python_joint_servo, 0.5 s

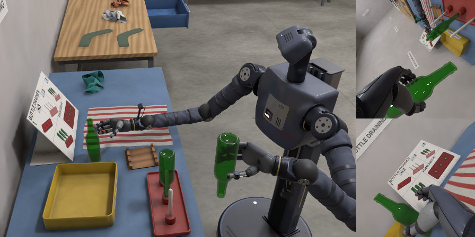R joints 22 28 -1 69 11 -3 106, 726 -447 118, 89 45 0, 45 -89 0, 86, tips 15 -4 124, 21 97 125, 4 97 125, -13 97 122, -27 97 106. L joints 39 59 -4 113 100 -46 -105, 578 281 440, 99 -14 0, 14 99 0, 54, tips 16 -12 124, 21 -81 125, 4 -81 125, -12 -81 122, -27 -80 109. Torso joints 665. Base. Camera 1077 889 1163, -40 -71 -58, -88 47 2
right.servo_j([0.392, 0.494, -0.012, 1.197, 0.187, -0.055, 1.847])
right.gripper.move(0.086)
right.move_thumb(0.015, -0.004, 0.124)
right.move_index(0.021, 0.097, 0.125)
right.move_middle(0.004, 0.097, 0.125)
right.move_ring(-0.013, 0.097, 0.122)
right.move_little(-0.027, 0.097, 0.106)
left.servo_j([0.674, 1.030, -0.063, 1.964, 1.741, -0.797, -1.840])
left.gripper.move(0.054)
left.move_thumb(0.016, -0.012, 0.124)
left.move_index(0.021, -0.081, 0.125)
left.move_middle(0.004, -0.081, 0.125)
left.move_ring(-0.012, -0.081, 0.122)
left.move_little(-0.027, -0.080, 0.109)
torso.move(0.665)
base.move(0.000, 0.000, 0.000)

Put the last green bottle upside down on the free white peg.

right.servo_j([0.400, 0.506, -0.039, 1.161, 0.199, -0.019, 1.851])
right.move_ring(-0.013, 0.098, 0.122)
right.move_little(-0.028, 0.098, 0.105)
left.servo_j([0.675, 1.031, -0.063, 1.965, 1.741, -0.797, -1.839])
left.gripper.move(0.039)
left.move_thumb(0.016, -0.037, 0.120)
left.move_index(0.021, -0.068, 0.124)
left.move_middle(0.005, -0.073, 0.123)
left.move_ring(-0.012, -0.077, 0.122)
left.move_little(-0.027, -0.081, 0.110)
